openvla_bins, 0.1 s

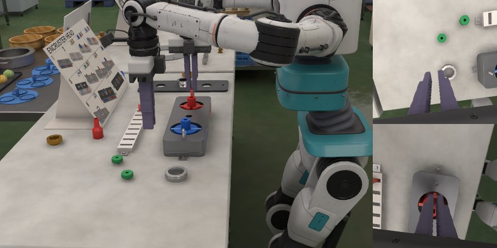R 18 -119 1579, 5 91 40, 99 0 -12, 7. L -87 -5 1154, 4 91 41, 10 -41 91, 15. Base. Camera 633, -4 -91 -41

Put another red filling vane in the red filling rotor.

128 129 128 128 128 128 0 128 128 128 128 128 128 29 128 128 128
